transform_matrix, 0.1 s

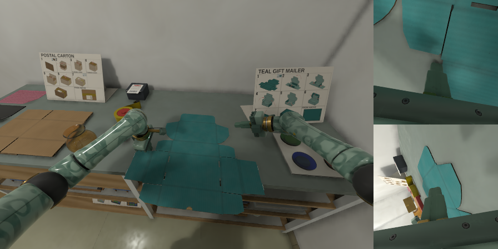R 664 -197 915, 41 77 -49, -23 -44 -87, 0. L 533 218 854, 18 -1 -98, -98 7 -18, 0. Base. Head 5 43. Camera 145 7 1389, 72 6 -69, 9 -100 0
right matrix: 0.883 -0.225 0.411 0.664 -0.468 -0.435 0.769 -0.197 0.006 -0.872 -0.490 0.915; gripper: 0.000
left matrix: -0.075 -0.981 0.180 0.533 -0.997 0.074 -0.012 0.218 -0.001 -0.181 -0.984 0.854; gripper: 0.000
base: 0.000 0.000 0.000
head: 0.088 0.757

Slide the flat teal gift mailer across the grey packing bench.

right matrix: 0.883 -0.225 0.411 0.664 -0.469 -0.436 0.768 -0.197 0.006 -0.871 -0.491 0.915
left matrix: -0.076 -0.982 0.175 0.526 -0.997 0.075 -0.011 0.216 -0.002 -0.175 -0.985 0.860
